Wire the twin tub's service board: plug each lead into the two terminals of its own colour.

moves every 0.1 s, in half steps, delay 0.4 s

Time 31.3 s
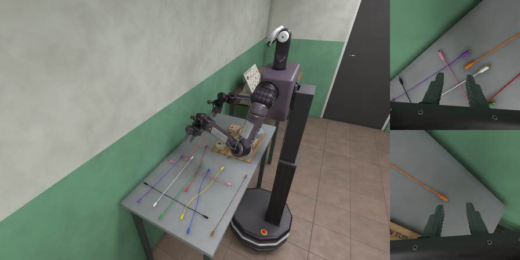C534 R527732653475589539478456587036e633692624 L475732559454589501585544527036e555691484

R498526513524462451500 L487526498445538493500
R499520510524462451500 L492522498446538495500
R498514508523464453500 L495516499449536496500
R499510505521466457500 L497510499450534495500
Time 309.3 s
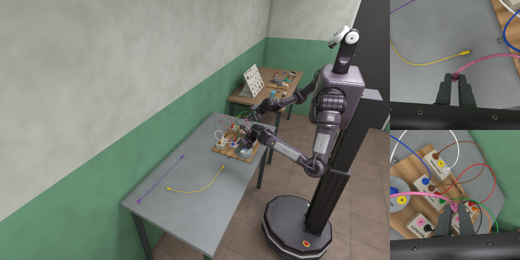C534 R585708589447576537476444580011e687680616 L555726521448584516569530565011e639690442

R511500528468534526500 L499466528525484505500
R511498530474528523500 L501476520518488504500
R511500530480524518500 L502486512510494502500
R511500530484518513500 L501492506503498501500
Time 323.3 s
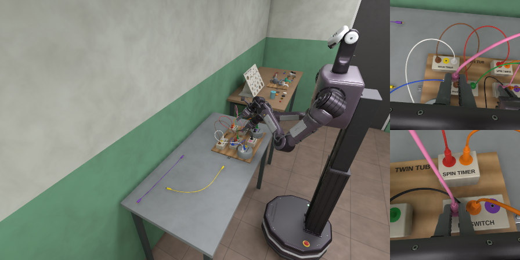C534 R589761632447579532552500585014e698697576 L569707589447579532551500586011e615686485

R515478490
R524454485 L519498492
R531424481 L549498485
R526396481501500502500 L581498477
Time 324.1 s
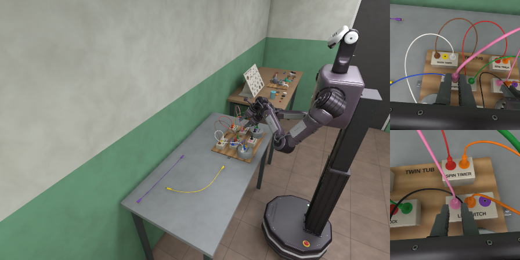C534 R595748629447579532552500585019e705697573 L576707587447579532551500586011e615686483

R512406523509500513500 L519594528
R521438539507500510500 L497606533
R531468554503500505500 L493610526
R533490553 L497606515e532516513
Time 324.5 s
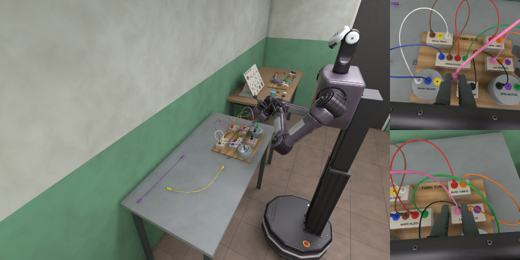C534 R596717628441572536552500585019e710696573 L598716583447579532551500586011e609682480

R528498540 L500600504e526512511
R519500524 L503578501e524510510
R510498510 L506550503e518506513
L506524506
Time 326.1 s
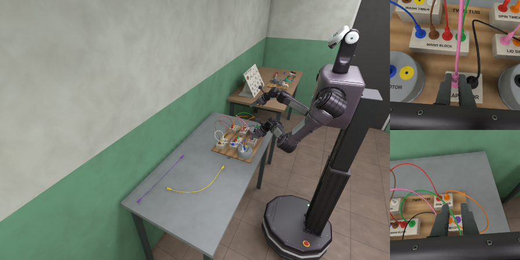C534 R605709643438569538552500585019e703696563 L599752592447579532552500586011e620688487

hold
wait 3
L502502499
L503504501
L504506500
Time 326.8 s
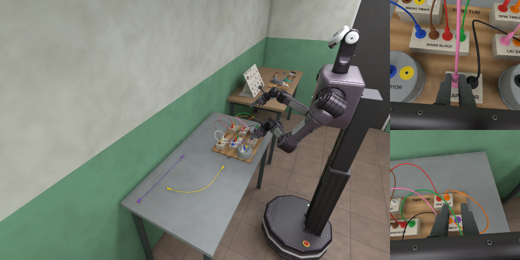C534 R605709643438568538552500585019e703696563 L599752592447579532552500586011e620688487

L504508500
L504510500
L502510499
L501508497
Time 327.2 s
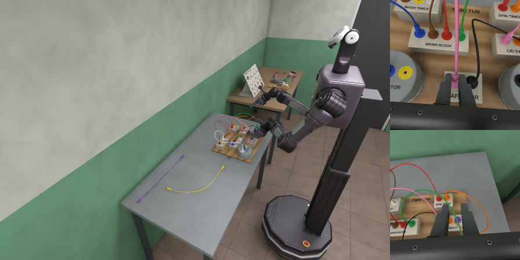C534 R605709643438568538552500585019e703696563 L599753592447579532551500586011e620688488

L501506497
hold
hold
hold
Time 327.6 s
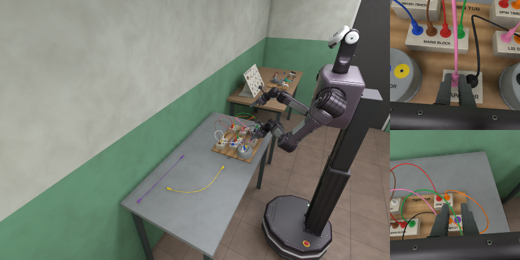C534 R605709643438568538552500585019e703696563 L599755593447579532552500586011e621688489

hold
L501504497
L503510496
L503516496
L502522495497502499500
L502524495496502497500
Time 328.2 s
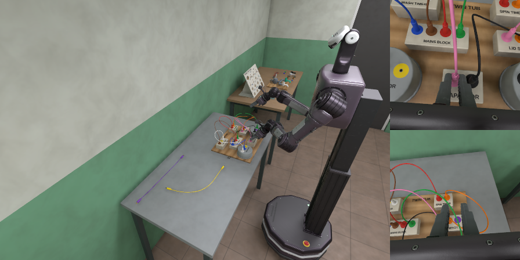C534 R605709643438568538552500585019e703696563 L599756593447579532551500586011e622688489

L502522495495500496500
hold
hold
L503516496
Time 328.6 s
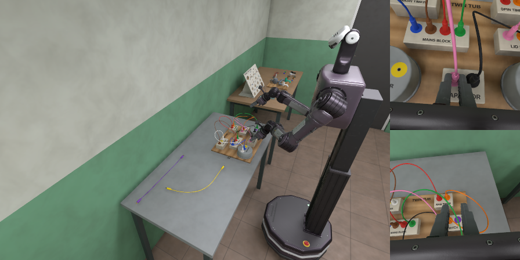C534 R605708642438568538552500585019e703696563 L599758593447578532552500586011e622688490

L503510496498502496500
L503502496499502498500
L501496497
L502496499500500500500
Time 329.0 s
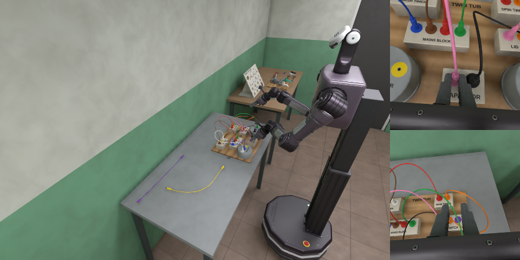C534 R605708642438568538552500585019e703696564 L599758593447578532551500586011e622688490

hold
hold
hold
hold
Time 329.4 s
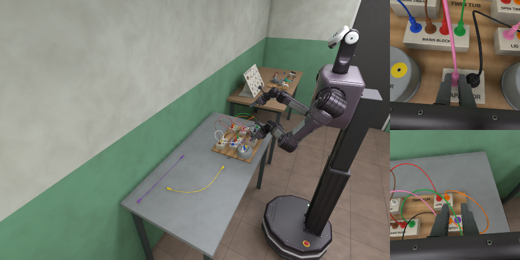C534 R604709643438569538552500585019e703697563 L599758593448579532552500585011e622688489

L502496499502500499510
R501498497 L502496499502500499508
hold
hold
hold
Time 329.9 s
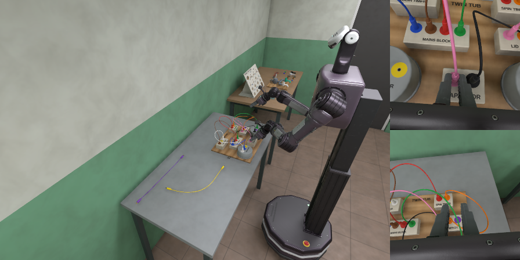C534 R604709643438569538552500585019e703696563 L599758593448579532552500586011e622688489

hold
L505492493
L513478486
L521454480
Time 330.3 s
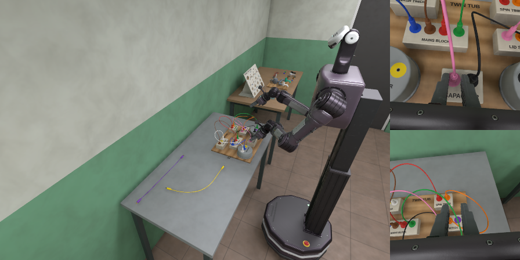C534 R605709643438568538552500585019e703696563 L599757593448579532552499586019e622688489

L524426473
L518404470
L504386469
L490380469
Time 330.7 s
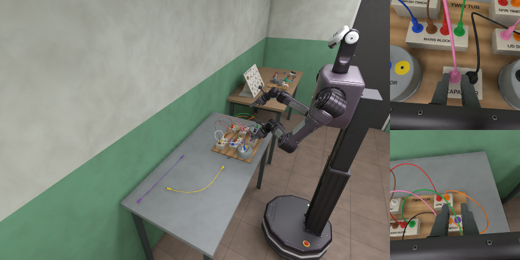C534 R604709643438569538552500585019e703696563 L602752591448579532552499585019e620688486

L485380472
L480390470
L472410465
L455440449
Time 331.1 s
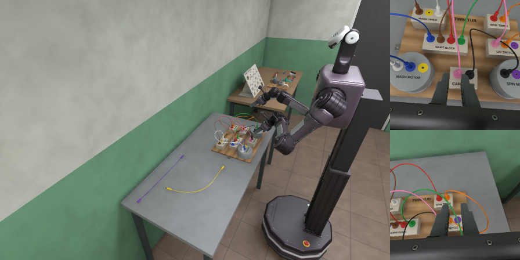C534 R605709642438568538552500585019e703696563 L604732585448579533552499585019e614686481

L434472427
L416492411
L408498404
L408498404
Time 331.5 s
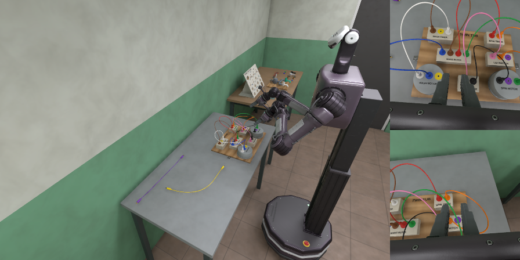C534 R604709643438568538552500585019e703696563 L597709577448579532552499585019e607682473

L410498407
L425500422
L445502443
L469500467
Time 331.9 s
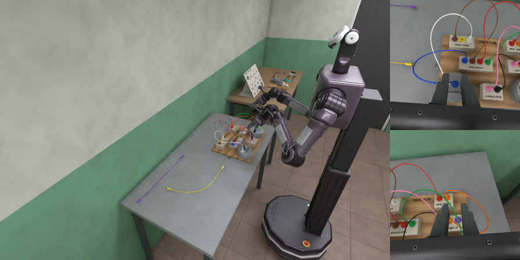C534 R604708642438569538552500586019e703696563 L579708559448579532552499585019e617687458

L489500488
hold
L500498500
L502498499
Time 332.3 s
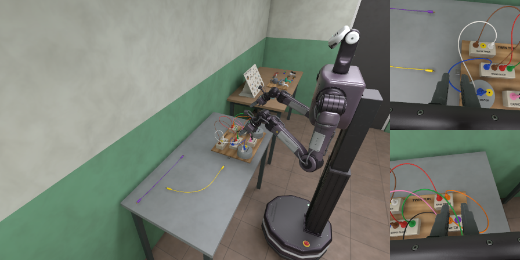C534 R605708642438568538552500585019e703696563 L564708544448579532552499586019e641695456

hold
hold
hold
hold
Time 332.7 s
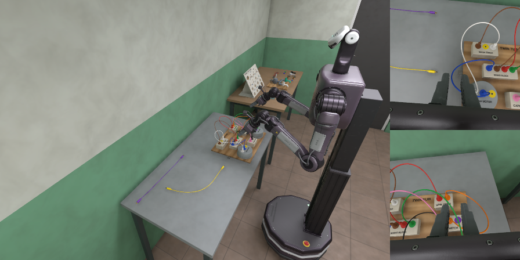C534 R604708642438568538552500585019e703696564 L563709543448579532551500586019e642695457

L503500501
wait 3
B502502500
B505506499
B509511498
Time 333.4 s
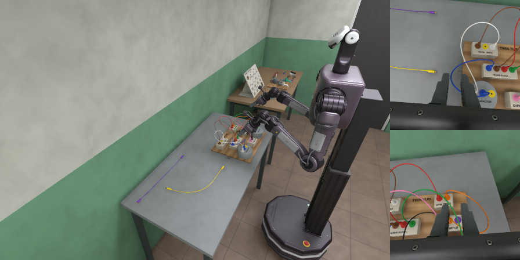C534 R604709642438569538552500585019e703696563 L564709543448579532551499586019e642695456

B514517498
B519524497
B523529496
B527534495
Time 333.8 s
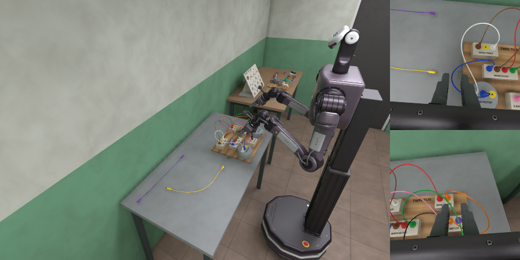C534 R603709642438568538552500585019e701696563 L562708543447579532552500586019e641695456

B530538495
B533543494
B536546493
L501498497 B539549493
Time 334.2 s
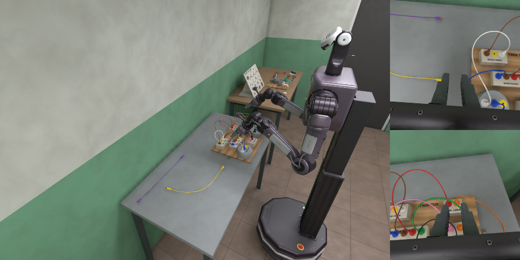C534 R589709636438568539553500585019e686696556 L547709537448579533553500585019e624695450

B541551493
B543553492
B544554492
B544555492
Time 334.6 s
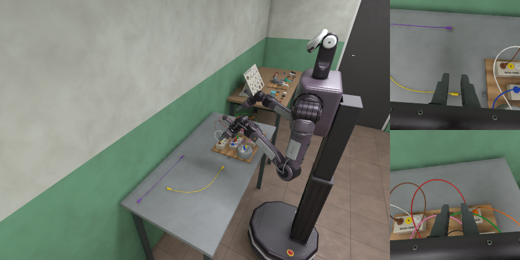C534 R572708628439568540555500584019e670696548 L528709531449579534554500584019e607695442

B543555492
B542554492
B542553493
B540550493
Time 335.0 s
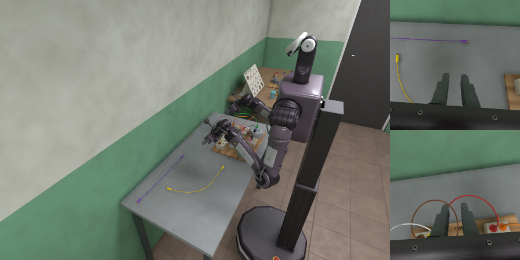C534 R543709617440569541557500582019e637696533 L497709521450579535556500583019e570695429

B538548493
B536545493
B532540494
B528536495
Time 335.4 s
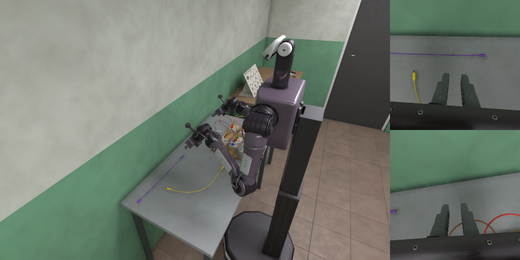C534 R519708607441568543559500581019e610696521 L470709512450579536558499581019e541695419

B525531496
B521526496
B516521497
B511515498
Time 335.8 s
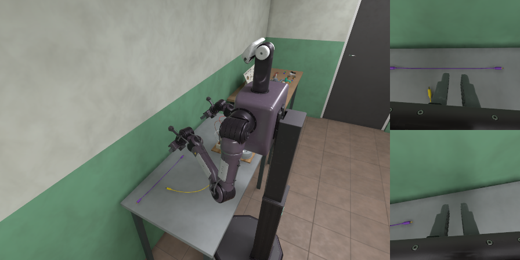C534 R501709601442569544560500580019e594696514 L451709507451579537560499580019e523695413

B507509499
hold
hold
R504500502500500500517 L506498501500500500517
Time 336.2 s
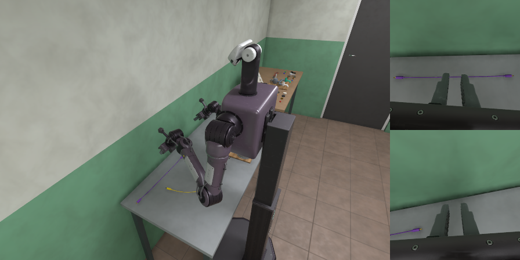C534 R489709597442569544561500579019e580696509 L438709504452579538561499580019e508695409

R501502497501498497500 L501502497497502499500
R494506492503494493500 L492508491493506500500
R488514486505490487500 L483516482487510499500
R485520479506486481500 L479522473480516499500
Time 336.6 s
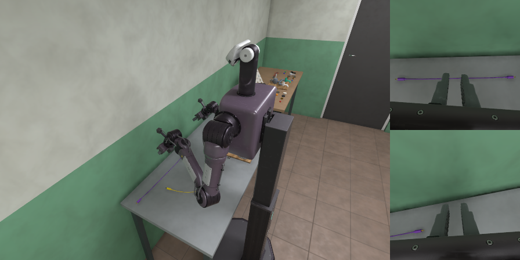C534 R489708597442568545561500579019e578696508 L437708503452579538561499579019e505695408

R484528472509480474500 L475530466474522501500
R479534466512474468500 L467536459467526501500
R475540459515470461500 L460542455460532501500
R471544457516466455500 L456546450454536500500
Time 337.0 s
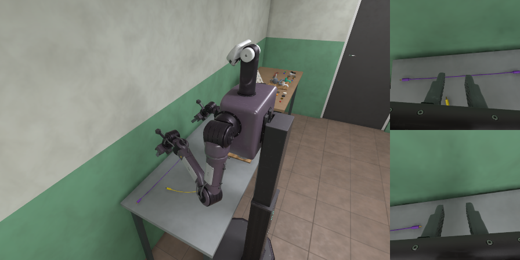C534 R486712594446572543555492583036e582697514 L434712500455583533567507574036e508696411

R469548458518462452500 L455548448448538499500
R470548455518460449500 L452548448447540500500
R471546454519458446500 L452548448448542499500
R470546455519458446500 L455546448448542499500
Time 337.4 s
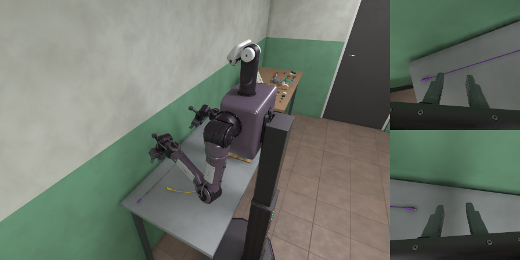C534 R481721586459582540529470591036e586694534 L426721491460590518582526551036e504696414

R468546454518458449500 L458546449448542499500
R468544454518460449500 L457546452450540501500
R470544455517460447500 L458546456450540501500
R470544460517458447500 L463544460447542500500
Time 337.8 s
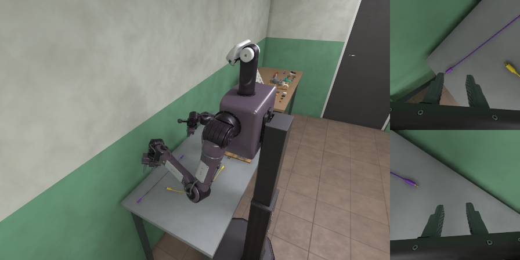C534 R473732577481588544485453587036e574689550 L415733480463592492592538509036e490692413

R475540466518458449500 L470536467447542500500
R481534472518460449500 L477528477450540501500
R486526480517462450500 L485520486454536500500
R491520487516464453500 L494514492458532499500
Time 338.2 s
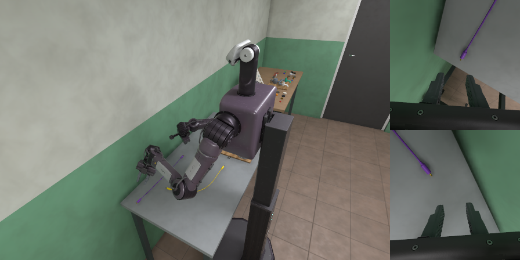C534 R467741569500585552446456572036e559685552 L406742471457586472589534470036e479686411

R495512493513468459500 L499508498466528499500
R501506497512472468500 L501502502473524499500
R503500501509478474500 L504496502480516499500
R503498501508484480500 L504496502486510500500
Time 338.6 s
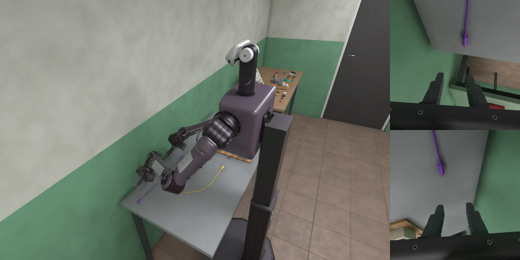C534 R462748564513574566414476545036e541680547 L401749466446572456575516436036e468678414

R502498499505490487500 L504498502491506501500
R503498501502494492500
R504498499501498497500
hold
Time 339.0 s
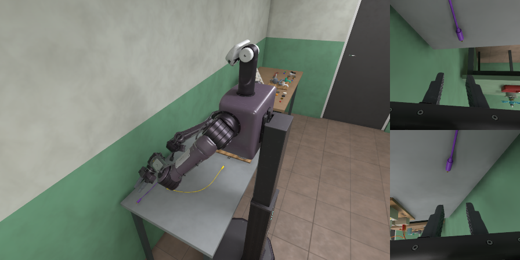C534 R462749564517564575403495526036e532676542 L401749466439563452564502423036e464675418

hold
hold
hold
hold
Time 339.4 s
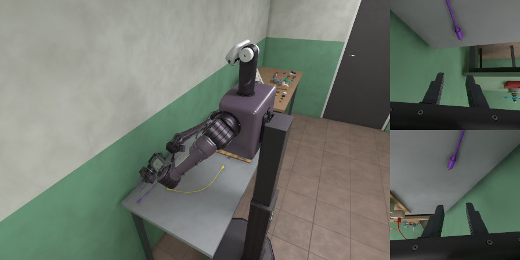C534 R461749563517561577402500522036e530675540 L401749466438562451562500422036e463674419

R504500502
hold
R506498501
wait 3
R503508501e494506495 L503506501e499510506
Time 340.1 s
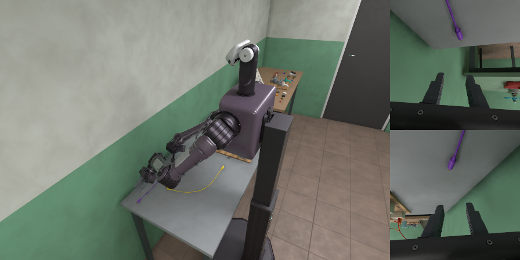C534 R462750564517562577402500522036e530675540 L401749466438562451562500422036e463675419

R503524501e494522495 L503524501e499526506
R503538501e493534493 L503540501e500538507
R503546501e492536491 L502546499e500540510
R503544501e492536491 L503544501e500538510
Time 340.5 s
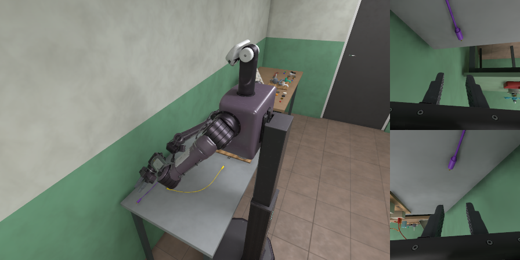C534 R462750564517562577402500522036e530676540 L401750466438562451562500422036e463675419

R503540501e494536495 L503538501e498538508
R503528501e498538501 L503526501e498538501
R504512499e501526504 L503510501e499528498
L504500499e499510503
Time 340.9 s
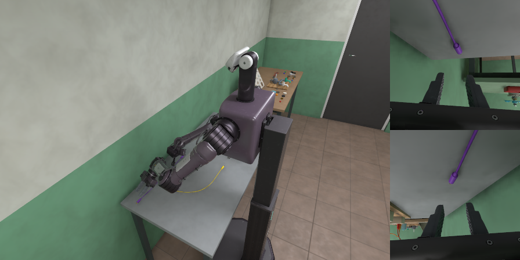C534 R462760564517562577402500522036e529684539 L401760466438562451562500422036e463684419

hold
hold
hold
R501502502 L499502498
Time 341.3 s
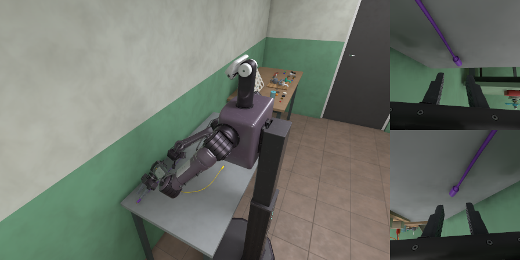C534 R462764564517562577402500522036e530690540 L401764467438562451562500422036e463690418

R502506503 L498506497500502500500
R503514505 L494512495
R502522506499500498500 L493520493
R501526504 L497526495
